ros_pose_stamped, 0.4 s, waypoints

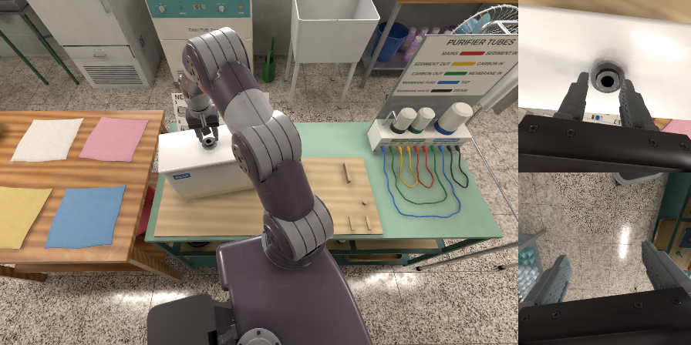R 292 -306 452, 0 0 -100, 0 100 0, 94. L -84 628 329, 1 0 -100, -99 14 -1, 42. Base. Head 76 60. Camera -45 68 999, 12 49 -86, 97 -24 0
right_pose: {position: {x: 0.2923, y: -0.3063, z: 0.4516}, orientation: {x: 0.000, y: 1.000, z: -0.001, w: 0.000}}
right_gripper: {position: 0.0940}
left_pose: {position: {x: -0.0838, y: 0.6284, z: 0.3293}, orientation: {x: -0.657, y: 0.754, z: -0.001, w: 0.003}}
left_gripper: {position: 0.0425}
base: {forward: 0.0000, left: 0.0000, turn_left: 0.000}
head: {pan: 1.324, tilt: 1.042}

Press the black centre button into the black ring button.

right_pose: {position: {x: 0.2925, y: -0.3067, z: 0.4514}, orientation: {x: 0.000, y: 1.000, z: 0.000, w: 0.000}}
left_pose: {position: {x: -0.0270, y: 0.5644, z: 0.3349}, orientation: {x: -0.674, y: 0.739, z: -0.004, w: 0.004}}
